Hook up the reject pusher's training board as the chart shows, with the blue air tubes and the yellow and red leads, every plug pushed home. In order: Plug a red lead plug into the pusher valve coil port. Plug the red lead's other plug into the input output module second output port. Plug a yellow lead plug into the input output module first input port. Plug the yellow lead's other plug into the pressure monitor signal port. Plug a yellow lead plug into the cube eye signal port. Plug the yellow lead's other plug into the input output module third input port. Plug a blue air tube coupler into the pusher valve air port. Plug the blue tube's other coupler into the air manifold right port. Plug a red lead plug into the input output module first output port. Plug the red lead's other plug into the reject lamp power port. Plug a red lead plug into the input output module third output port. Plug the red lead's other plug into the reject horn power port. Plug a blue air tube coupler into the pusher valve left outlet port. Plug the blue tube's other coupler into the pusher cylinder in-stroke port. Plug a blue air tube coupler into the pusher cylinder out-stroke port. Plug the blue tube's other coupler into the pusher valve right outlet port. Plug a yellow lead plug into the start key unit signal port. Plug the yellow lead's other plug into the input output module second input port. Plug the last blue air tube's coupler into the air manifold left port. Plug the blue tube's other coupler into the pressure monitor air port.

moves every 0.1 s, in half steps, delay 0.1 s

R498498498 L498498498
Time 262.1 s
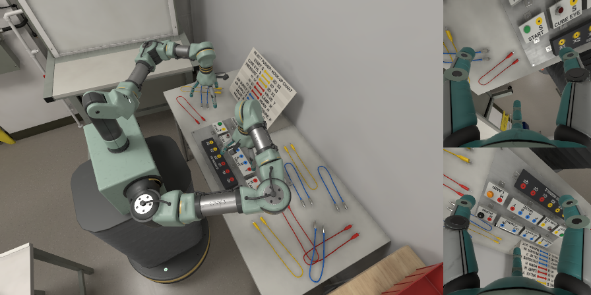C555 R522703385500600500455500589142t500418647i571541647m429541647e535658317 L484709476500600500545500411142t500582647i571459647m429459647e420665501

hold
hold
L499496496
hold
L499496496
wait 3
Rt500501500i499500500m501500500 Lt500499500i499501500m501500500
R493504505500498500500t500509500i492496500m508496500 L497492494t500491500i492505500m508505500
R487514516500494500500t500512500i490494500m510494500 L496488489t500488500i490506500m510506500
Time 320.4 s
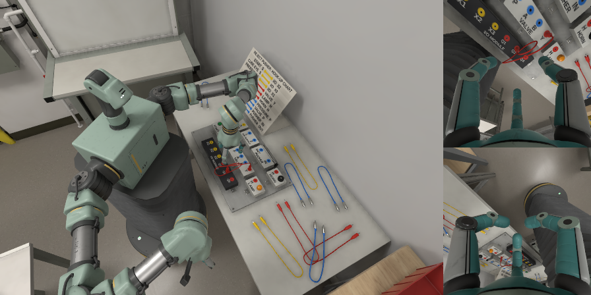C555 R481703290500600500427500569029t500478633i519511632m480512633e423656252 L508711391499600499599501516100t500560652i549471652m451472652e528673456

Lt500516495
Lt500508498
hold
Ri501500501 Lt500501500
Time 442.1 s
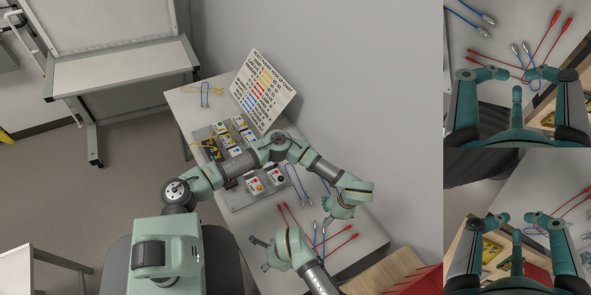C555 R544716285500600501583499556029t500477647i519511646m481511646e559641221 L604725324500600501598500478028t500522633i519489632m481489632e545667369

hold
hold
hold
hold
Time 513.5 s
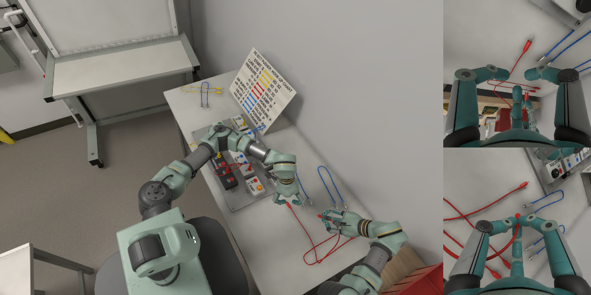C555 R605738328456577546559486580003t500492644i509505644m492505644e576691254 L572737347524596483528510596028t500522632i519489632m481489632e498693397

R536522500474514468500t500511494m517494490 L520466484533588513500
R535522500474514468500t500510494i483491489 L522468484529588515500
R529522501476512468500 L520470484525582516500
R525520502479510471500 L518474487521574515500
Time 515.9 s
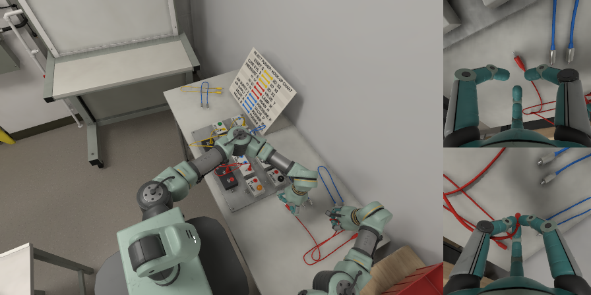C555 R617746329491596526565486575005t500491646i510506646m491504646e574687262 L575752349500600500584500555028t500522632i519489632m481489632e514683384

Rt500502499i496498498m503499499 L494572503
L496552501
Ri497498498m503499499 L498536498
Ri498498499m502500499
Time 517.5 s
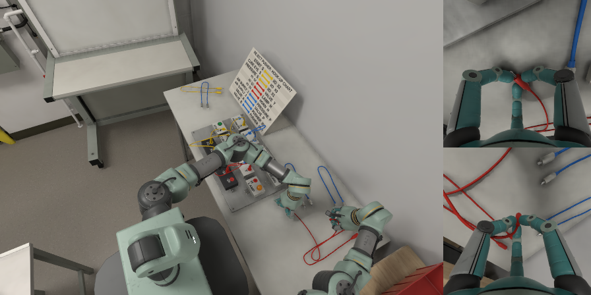C555 R617746329491596526565486575007t500490647i511506647m490505647e574687262 L574765349500600500583500555014t500516631i512493631m488493631e513693384

L498500498500498500500i493505495m507505495
Lt500492496i493506495m505505496
Lt500493497i494506496
Lm504506497
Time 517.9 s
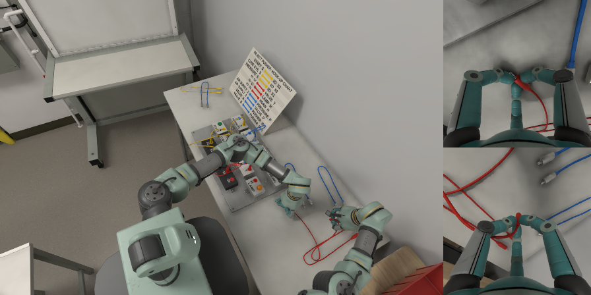C555 R617746329491596526565486575007t500490647i510506647m490505647e574687262 L574765350500600500583500556010t500515631i510493630m491493630e513693384

L496500499
hold
hold
L496494499
L496488499i495507495
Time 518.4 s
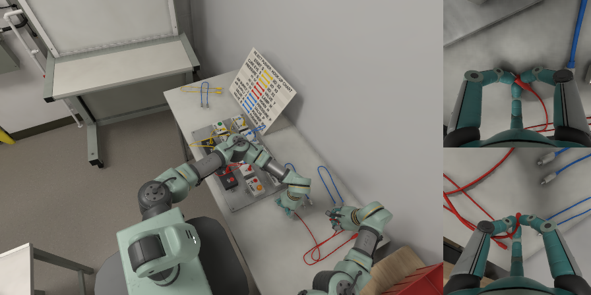C555 R617746329491596526565486575007t500490647i510506647m490505647e574687262 L574765350500600500583500556010t500515631i510493631m491493630e513693384

L498480498
R495494497 L498468498t500494497i498505498m501504499
R495488495 L498452498t500494496m500504499
R493474495500498500500 L497432496
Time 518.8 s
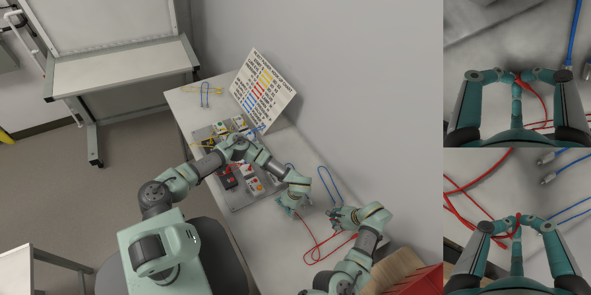C555 R617746329491596526565486575007t500490647i510506647m490505647e574687262 L574762350500600500583500556011t500516632i511493631m490494631e513692384

R489446498500494498500 L496402490t500493496i498505497
R482416501499490496500 L491376483
R470390505497480492500 L484358468500498498500
R459380511494470491500 L477352451497496494500
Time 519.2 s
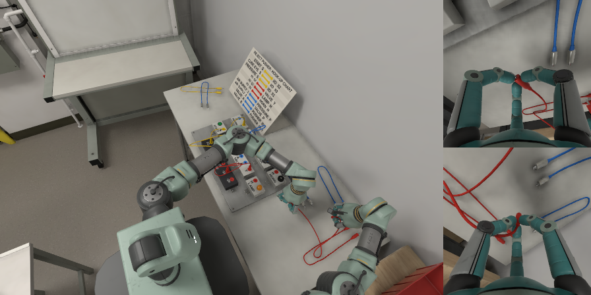C555 R616737329491596525562486577007t500490647i510506647m490505647e575683261 L574746348500600500583500556011t500516632i511493631m490494631e513683385

R444380518492458487500 L468358432494492489500e496438503
R433388522489450486500 L460370420489488484500t500492495i498506497m501505498e493456505
R422400528487442484500 L454390408486484478500e493476505
R416410529485436484500 L451406401483480474500i497507497m502506498e498486500
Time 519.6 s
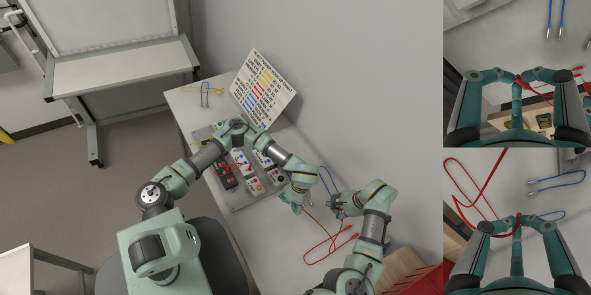C555 R608718332493598519541486590007t500490647i510506647m490505647e575671261 L569724337508600496580496560011t500516632i511493631m490494631e513671386

R412422531485434484500 L449424393479478473500t500491494i496507496m503506497e505506495
R410430532485432486500 L446436387477476471500m503507496
R408440532484436489500 L446450385475476472500i496507495
R412452531484440491500 L447460389475476472500t500494496i499505498m499504499
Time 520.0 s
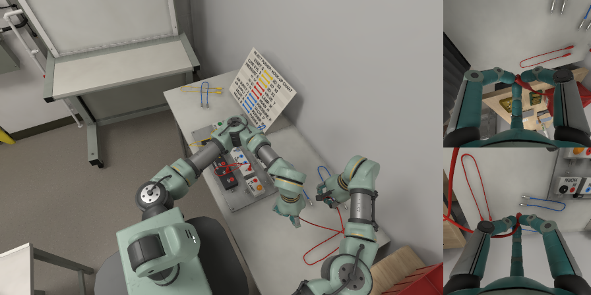C555 R594706338497600508503492600007t500490647i510506647m490505647e570659267 L561711319525596488570491571010t500516632i511494631m490494631e513670386

R422462528486452492500 L453472403475480474500m500505499
R435470521491464495500 L462480419478482477500t500493495m499504499
R452480514 L472488440483488485500t500492495m500504499
R467486508498490500500 L480494457488492490500
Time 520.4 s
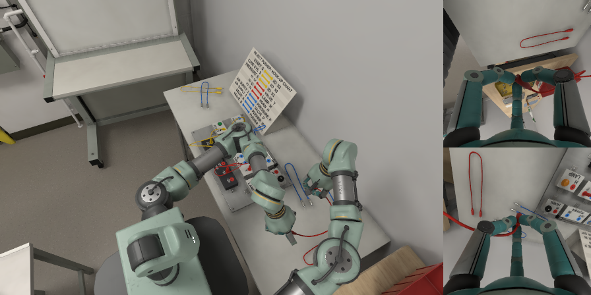C555 R582700342500600501476499597007t500490647i510506647m490505647e564652274 L554706304540589479560491579011t500516632i511494631m490494631e517673382

R480492503 L489496473493496495500
hold
hold
R497498496
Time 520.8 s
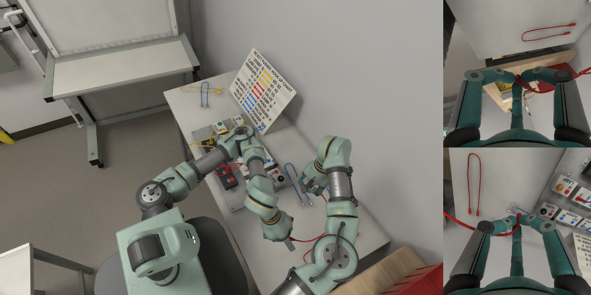C555 R579698344500600500474500596007t500490647i510506647m490505647e562650276 L552706300544587477558493581011t500516632i511494631m490494631e519675379

hold
hold
hold
hold
hold
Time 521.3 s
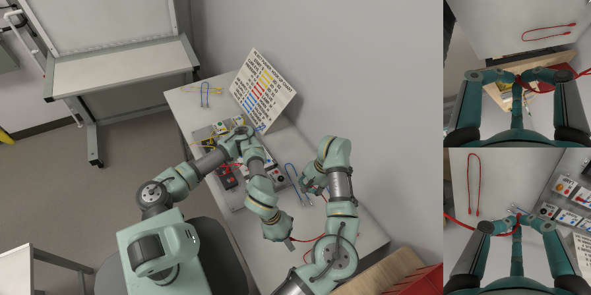C555 R579698344500600500474500596007t500490647i510506647m490505647e562650275 L552706300544587477558493581011t500516632i511494631m490494631e519675379

B500500506
B500500516
B500500529
B500500541
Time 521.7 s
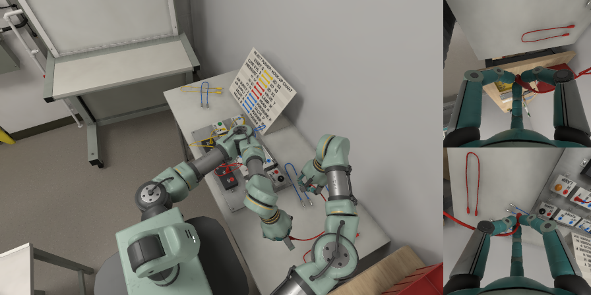C555 R577699346500600500472500596007t500490647i510506647m490505647e562650277 L552706301544587478556493582011t500516632i511494631m490494631e517675380

B500500552
R496498499500500498500 B500500562
B500500570
B499500576
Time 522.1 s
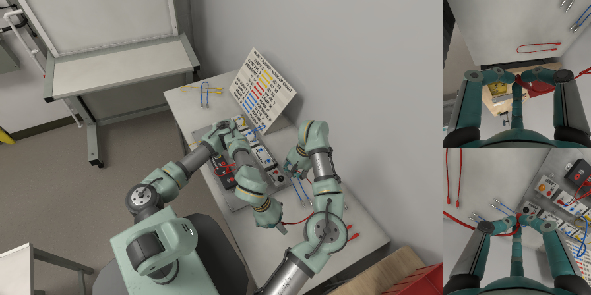C555 R565699361500600500459500591007t500490647i510506647m490505647e560650292 L546706314547587484544493590011t500516632i511494631m490494631e501675387

B499500579
B500500581
B500500580
L500498498 B500501577
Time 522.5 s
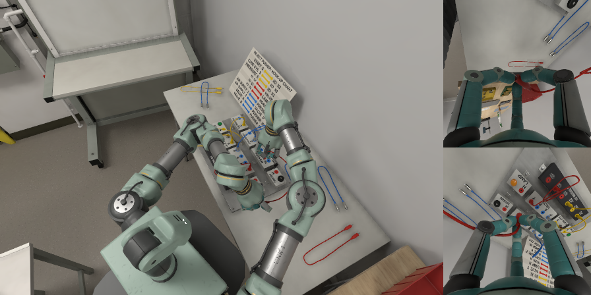C555 R542699383500600500439500580007t500490647i510506647m490505647e552650313 L534706332549587495523493597011t500516632i511494631m490494631e473675393

B500501572
B500500565
Lt500491494 B500500557
B500500546
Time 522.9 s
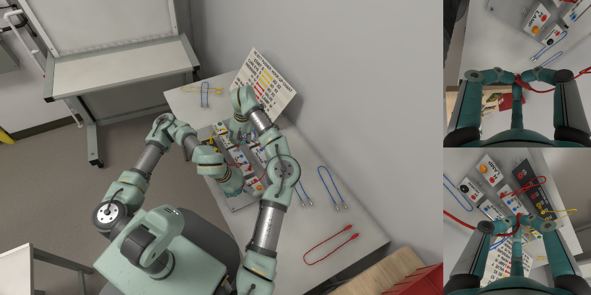C555 R516699398500600500424500565007t500490647i510506647m490505647e541650332 L519706347549587505502493600011t500516632i511494631m490494631e447675394

R503496495 B500500534
B499500521
hold
hold
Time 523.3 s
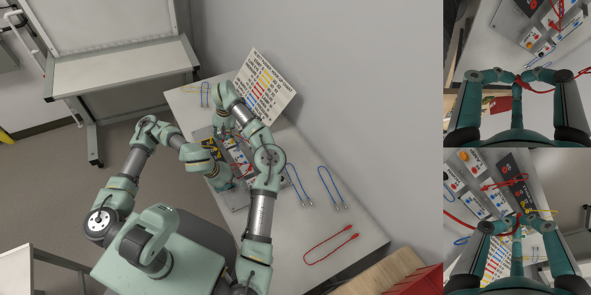C555 R502699403500600500418500557007t500490647i510506647m490505647e534650340 L510706352548587510492493599011t500516632i511494631m490494631e434675391

hold
hold
hold
hold
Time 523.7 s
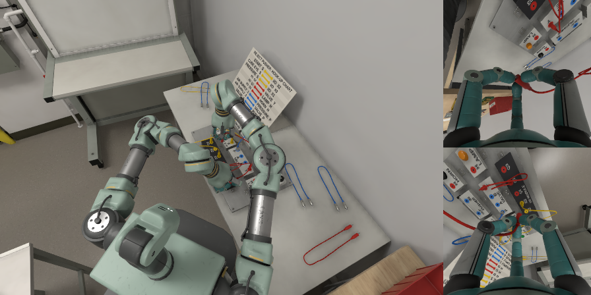C555 R502698403500600500418500557007t500490647i510506647m490505647e534650340 L510706352548587510492493599011t500516632i511494631m490494631e433675391

R499510496 L499504496
R501526496 L501510496
R503556495 L502524498
R503584495 L504536497
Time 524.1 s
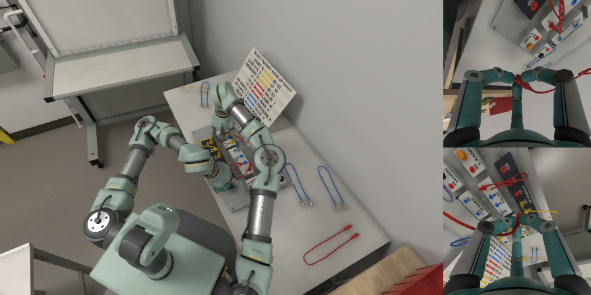C555 R502701403500600500418500557007t500490647i510506647m490505647e534651340 L510707352548587510491493599011t500516632i511494631m490494631e433676391

R504614497 L502550498
R502632498 L504558497
R502630498 L501558496
R501616496 L501550496
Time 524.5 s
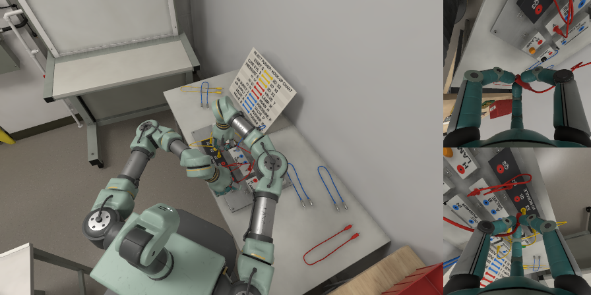C555 R503720403500600500418500557007t500490647i510506647m490505647e538662342 L511716352548587510492493599011t500516632i511494631m490494631e433681391

R501590496 L501532496
R501566496 L502518498
R501540496
L500500498
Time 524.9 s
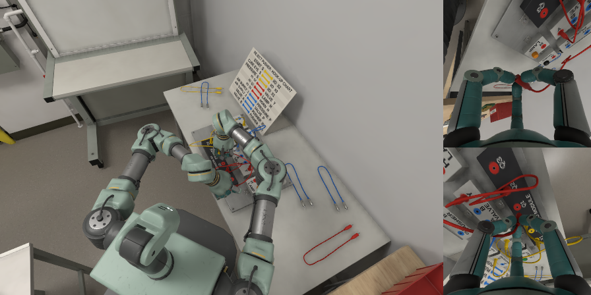C555 R503735403500600500418500557007t500490647i510506647m490505647e539673342 L511721352548587510492493599011t500516632i511494631m490494631e432686391

R500506498
hold
hold
hold
